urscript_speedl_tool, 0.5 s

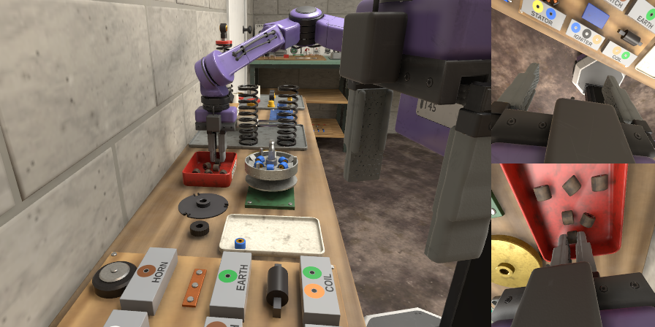R -72 320 819, 0 100 0, -99 0 10, 13. L 104 111 210, 0 100 0, -18 0 98, 94. Base. Camera 352, 0 38 92, 100 1 0

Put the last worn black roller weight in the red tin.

speedl(in_tool([-0.001, 0.000, -0.004, 0.00, 0.00, 0.00]), a=5) # right
rq_move(179) # right
speedl(in_tool([0.000, 0.000, 0.000, 0.00, 0.00, 0.00]), a=5) # left
rq_move(0) # left
set_base([0.000, 0.000, 0.000])
